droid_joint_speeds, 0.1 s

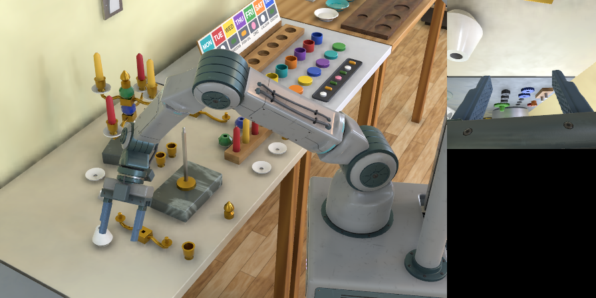R joints -16 50 -31 101 79 66 40, 608 80 79, 14 64 -76, -98 22 1, 71. Torso joints 591. Base. Camera 233 1153 1153, 9 -79 -60, -99 -11 -1

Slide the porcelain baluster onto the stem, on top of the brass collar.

[0.09, 0.09, -0.02, -0.33, -0.23, 0.22, 0.09, 0.36, 0.000, 0.000, 0.000, 0.00]
